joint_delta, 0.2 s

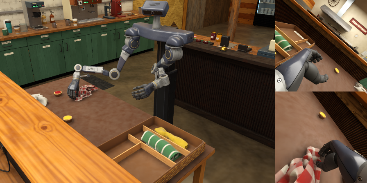R joints 25 36 23 61 23 -83 -74, 538 -417 18, 2 -1 -100, 88 48 1, 23, tips 15 28 125, 21 65 125, 4 66 125, -13 66 122, -28 68 109. L joints 72 -44 -35 132 51 -63 2, 415 138 220, 60 -76 -26, -79 -62 0, 57, tips 15 -10 124, 21 -83 125, 4 -83 125, -13 -83 122, -27 -86 109. Torso joints 648. Base. Camera 1498 1201 964, -65 -62 -44, -69 72 0

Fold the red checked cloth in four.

R507512493496505475481527t501484499i500513500m500513500r500512500l500513500 L500499501501501499500501t500500500i500500500m500500500r500500500 B500500500
